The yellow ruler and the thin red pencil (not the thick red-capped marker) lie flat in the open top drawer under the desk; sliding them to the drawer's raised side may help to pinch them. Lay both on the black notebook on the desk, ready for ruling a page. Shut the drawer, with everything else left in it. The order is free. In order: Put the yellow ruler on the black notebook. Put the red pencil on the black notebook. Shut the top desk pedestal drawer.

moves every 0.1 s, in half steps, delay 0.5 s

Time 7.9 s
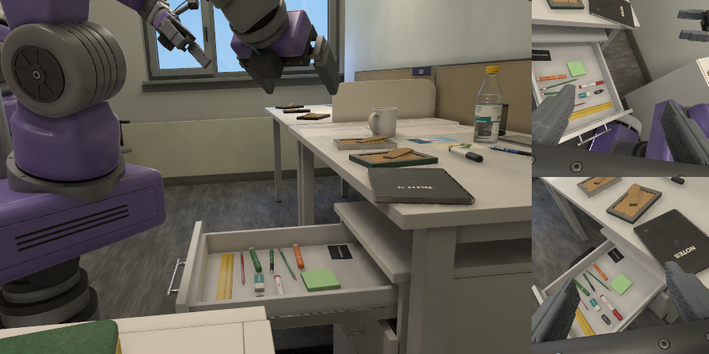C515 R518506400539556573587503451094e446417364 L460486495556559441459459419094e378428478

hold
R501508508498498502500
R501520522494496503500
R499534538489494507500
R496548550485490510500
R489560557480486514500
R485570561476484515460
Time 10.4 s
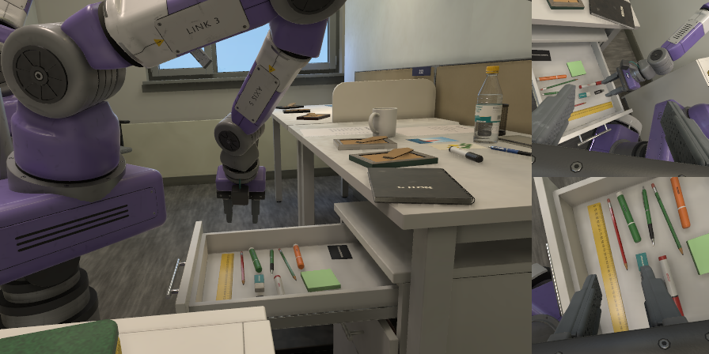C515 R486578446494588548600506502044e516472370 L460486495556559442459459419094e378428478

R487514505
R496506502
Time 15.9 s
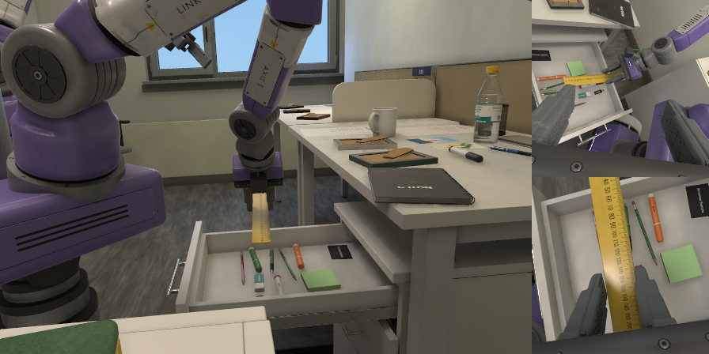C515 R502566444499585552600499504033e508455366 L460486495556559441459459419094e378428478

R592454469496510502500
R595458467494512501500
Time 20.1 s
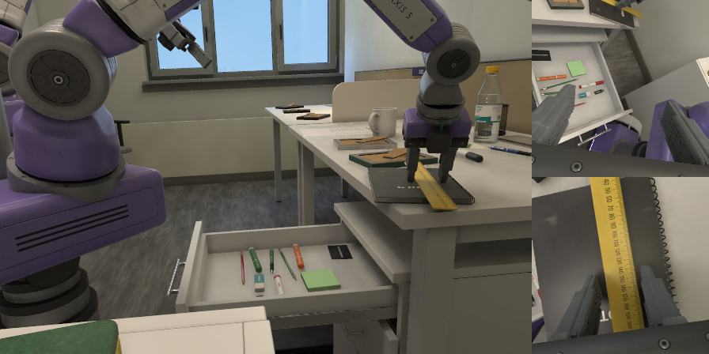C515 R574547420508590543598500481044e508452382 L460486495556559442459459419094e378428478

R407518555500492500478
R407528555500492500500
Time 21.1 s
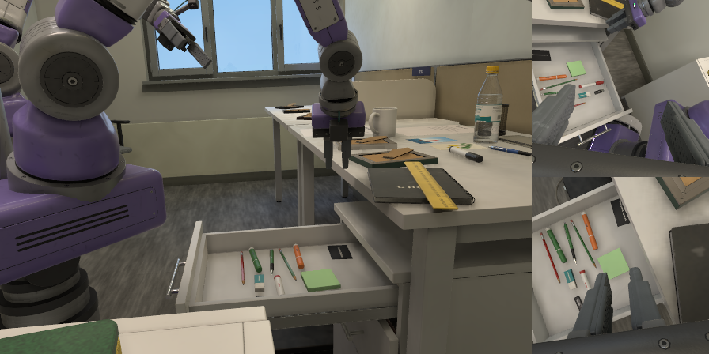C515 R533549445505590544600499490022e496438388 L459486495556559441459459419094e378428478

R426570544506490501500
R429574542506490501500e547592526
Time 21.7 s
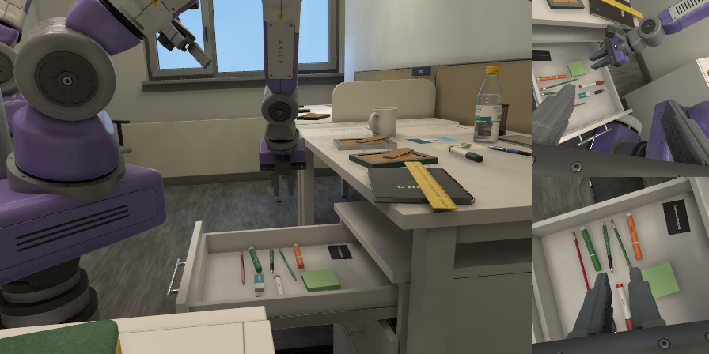C515 R506569460500588547600499502022e509456394 L459486495556559442459459419094e378428478

R457586525e507606527
R470578517502498500500e502590520
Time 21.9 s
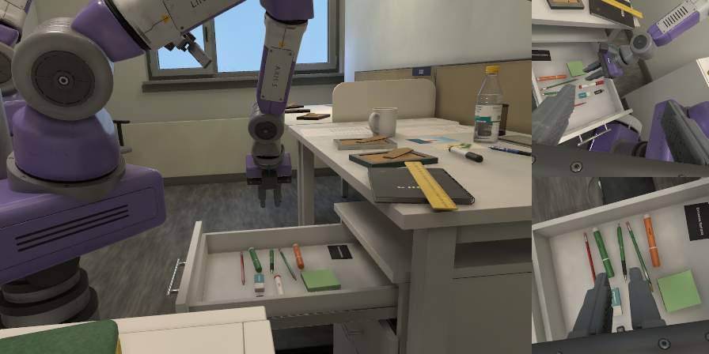C515 R498577465498587549600499505022e513467397 L459486495556559442459459419094e378428478

R481564510e496570514
R490546503
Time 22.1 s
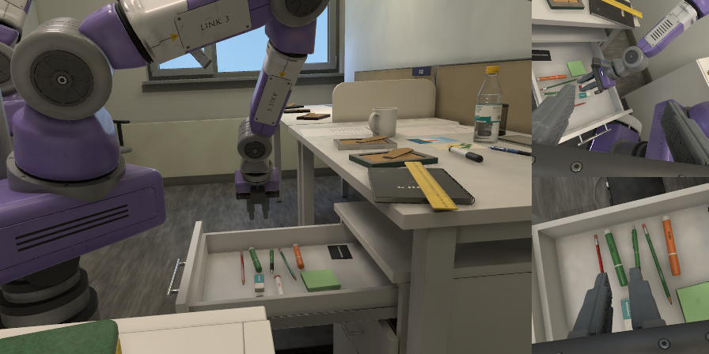C515 R493584468497587550600500507022e515473399 L459486495556559442459459419094e378428478

R496530500
R500514500
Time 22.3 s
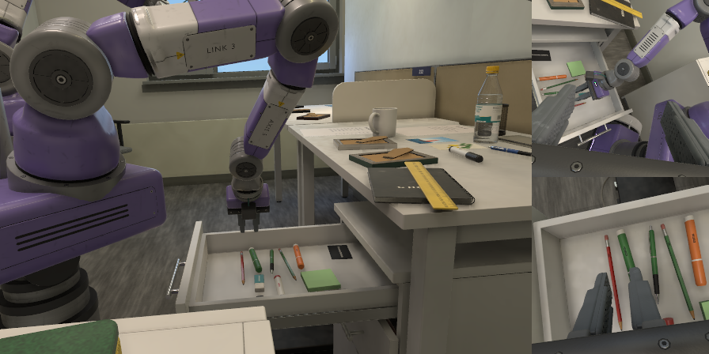C515 R487594471495585552600500510022e517485403 L460486495556559442459459419094e378428478

hold
hold
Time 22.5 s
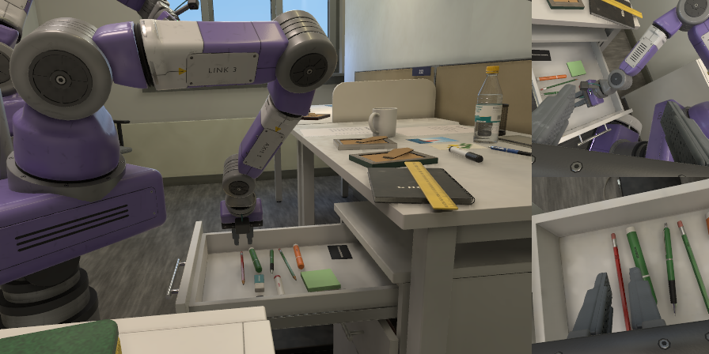C515 R484603474494585552599500511022e517495405 L459486495556559442459459419094e378428478

R500518498
R500534496
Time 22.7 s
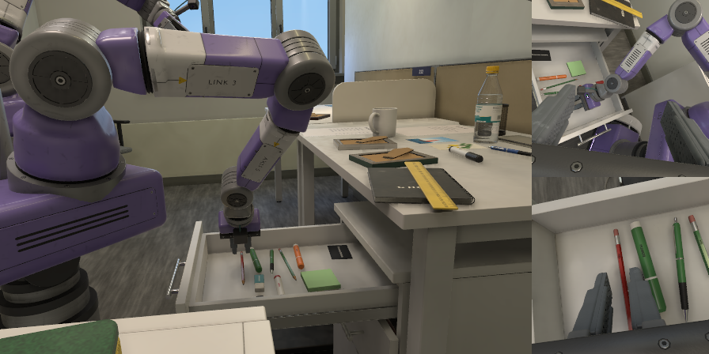C515 R482609474494585552599500511022e516502406 L459486495556559442459459419094e378428478

R500536496
R502526498
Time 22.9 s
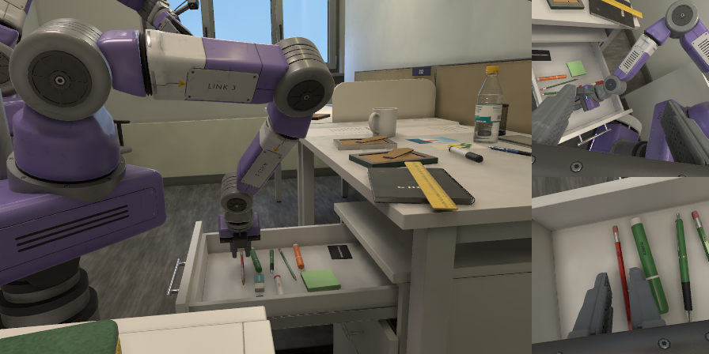C515 R482610474494585552599500511022e516503406 L459486495556559442459459419094e378428478

R500514498
hold
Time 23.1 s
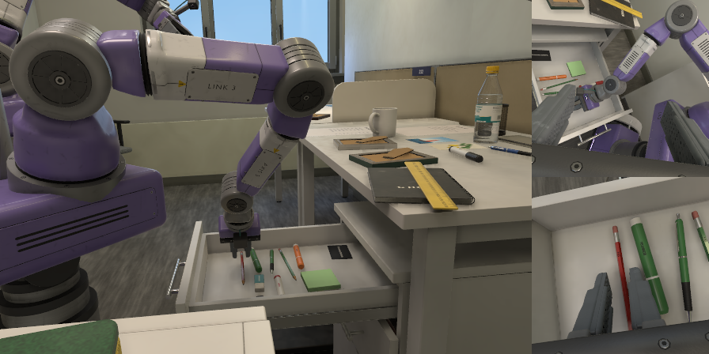C515 R482610474494585552599500511022e516503406 L459486495556559442459459419094e378428478

hold
R500500500500500500478
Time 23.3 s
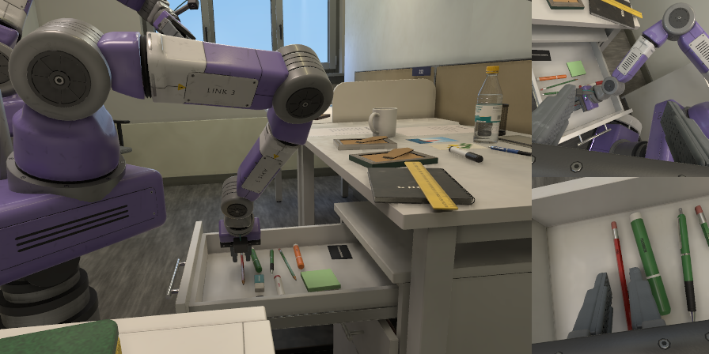C515 R482614474494585552599500511022e516506406 L459486495556559442459459419094e378428478

hold
hold
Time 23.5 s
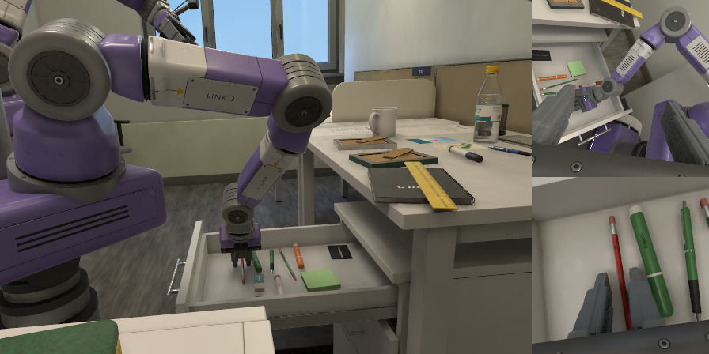C515 R483617473494585552599500511022e516510405 L459486495556559442459459419094e378428478

hold
hold
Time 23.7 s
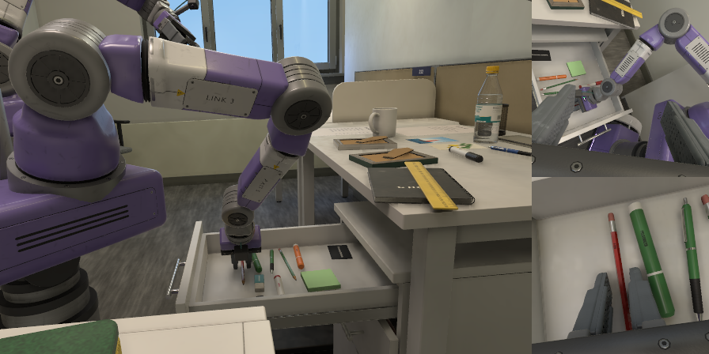C515 R482617473494585552599500511022e516510405 L459486495556559442459459419094e378428478

hold
hold
hold
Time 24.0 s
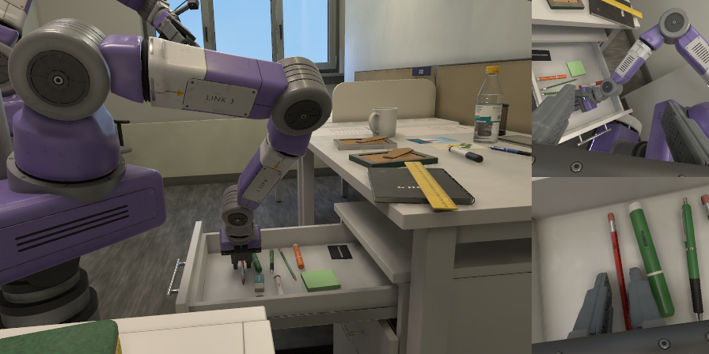C515 R482617473494585552599500511019e516510405 L459486495556559442459459419094e378428478

R500484500
R502468500
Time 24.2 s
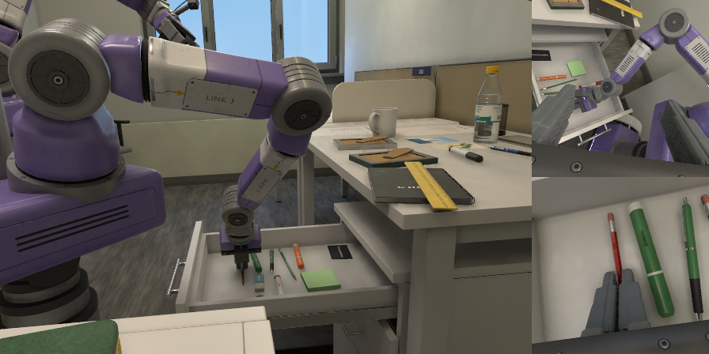C515 R482617473494585552599500511006e516510405 L459486495556559442459459419094e378428478

R506450499
R511434495
R522418488
R532408484
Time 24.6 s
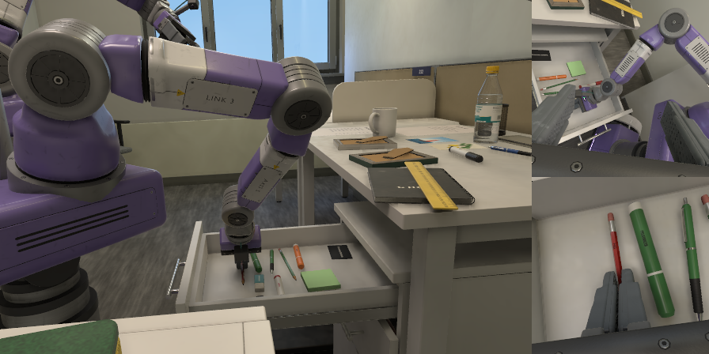C515 R482617473494585552599500511006e516509405 L459486495556559442459459419094e378428478

R545406479500502500500
R551408474
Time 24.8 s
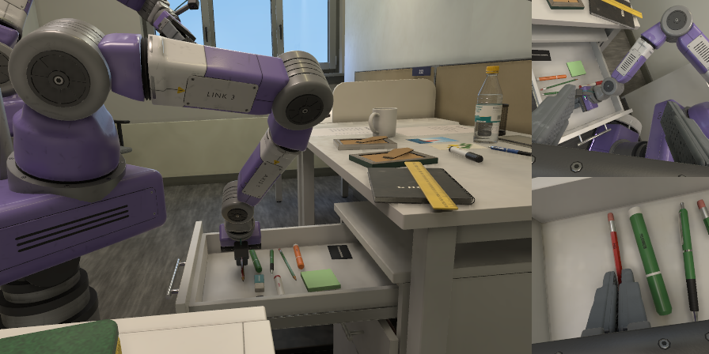C515 R483613473494585552599500511006e516504405 L459486495556559441459459419094e378428478

R558414469500502502500
R564420467498504502500
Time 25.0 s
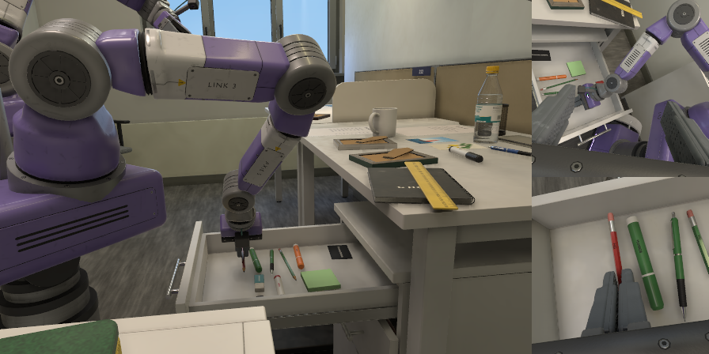C515 R484607473495585553599500511006e517500404 L460486495556559441459459419094e378428478

R569424466498506502500
R571426464500506502500
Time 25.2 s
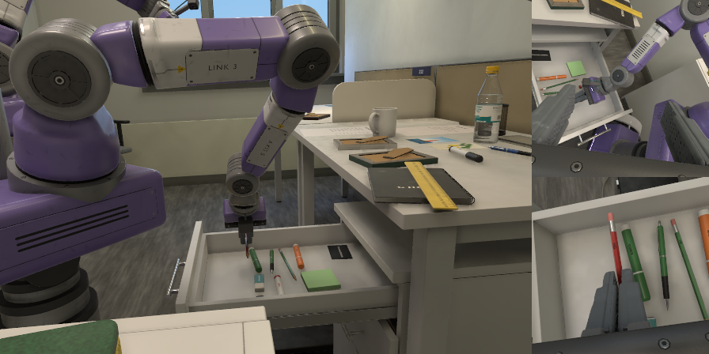C515 R488594470495585553599500510006e517483399 L459486495556559441459459419094e378428478

R575430461500506502500
R577434459500508500500
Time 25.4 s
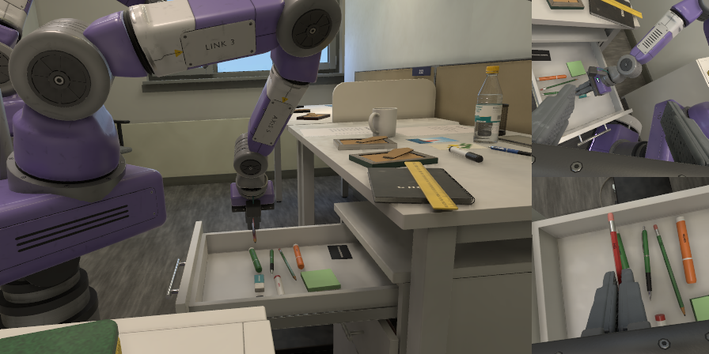C515 R494584467495585553600500510006e515472394 L459486495556559441459459419094e378428478

R577436459500510500500
R580438457500510500500
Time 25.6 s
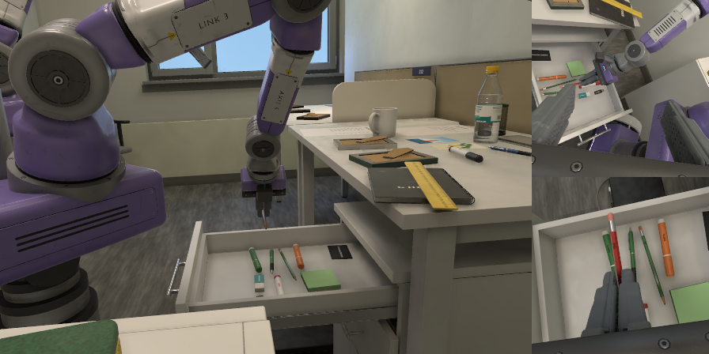C515 R500578464495585552600500508006e514466392 L459486495556559441459459419094e378428478

R582442455500512500500
R582446453500514500500e479474475
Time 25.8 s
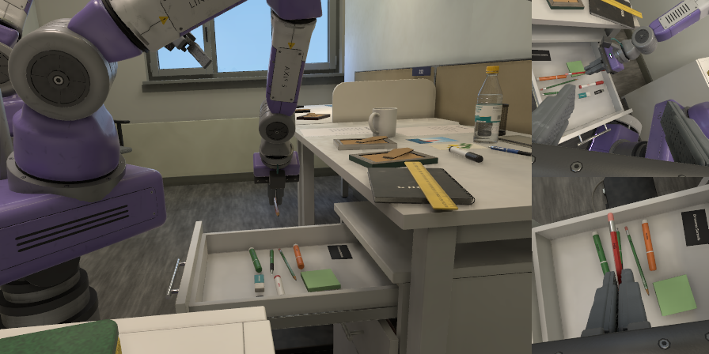C515 R509567459496585552600501505006e508454386 L459486495556559441459459419094e378428478

R584448452500514498500e483480476
R587450450500514498500e488486480
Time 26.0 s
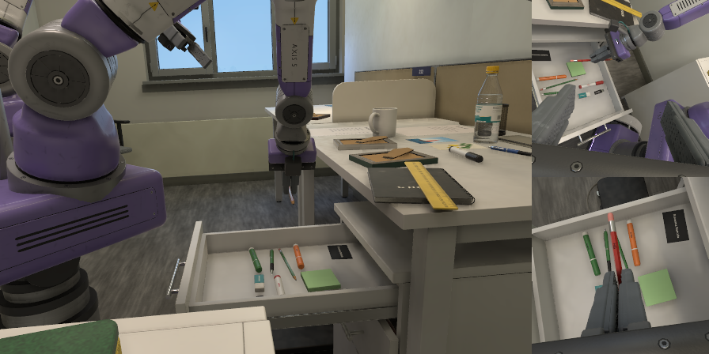C515 R516562456497585552600501503006e506450384 L460486495556559441459459419094e378428478

R589458448500514498500e496496485
R587470448500512498500e505508489
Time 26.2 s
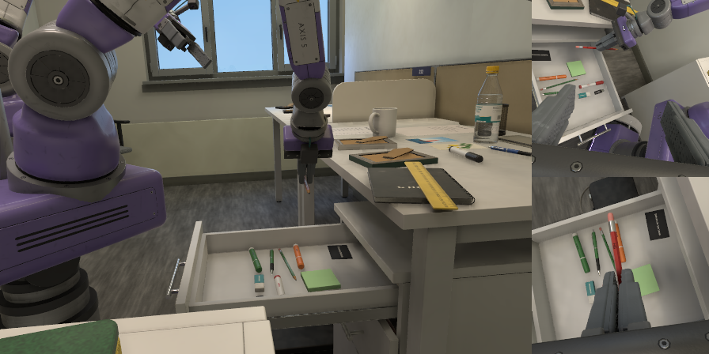C515 R527553450500585552600502498006e501443380 L459486495556559441459459419094e378428478

R580494451500510500500e517522490
R567518462500506500500
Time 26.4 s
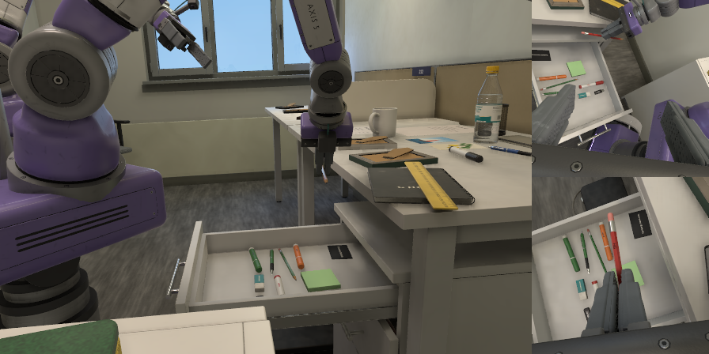C515 R536547445503585552600501492006e499441378 L459486495556559441459459419094e378428478

R543534475
R520538488
